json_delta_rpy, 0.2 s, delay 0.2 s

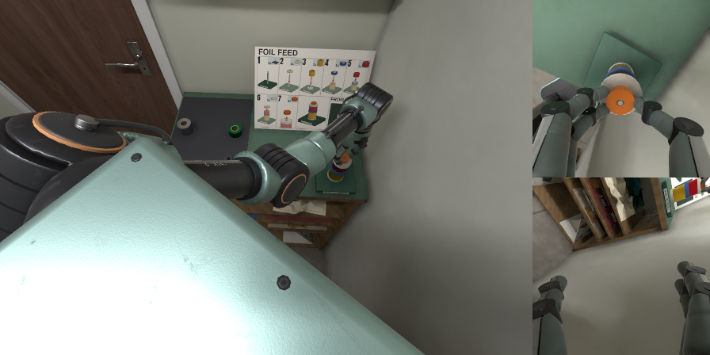R 165 -185 27, 77 36 -52, 57 -2 82, 126, tips 0 -75 146, 12 74 147, -12 74 147. L 606 125 146, 0 0 -100, 86 -50 0, 26, tips 0 22 146, 12 -22 148, -12 -20 148. Base. Head 39 61. Camera 102 40 822, 37 30 -88, 63 -78 0

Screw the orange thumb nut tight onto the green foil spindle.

{"left": {"position": {"x": 0.2, "y": -0.8, "z": -0.2}, "rotation": {"roll": -0.1, "pitch": 0.2, "yaw": -24.1}, "grip": 0.07, "thumb": {"thumb_x": 0.0, "thumb_y": -7.9, "thumb_z": -3.8}, "index": {"index_x": 0.0, "index_y": 5.9, "index_z": -3.0}, "middle": {"middle_x": 0.0, "middle_y": 6.3, "middle_z": -2.9}}}
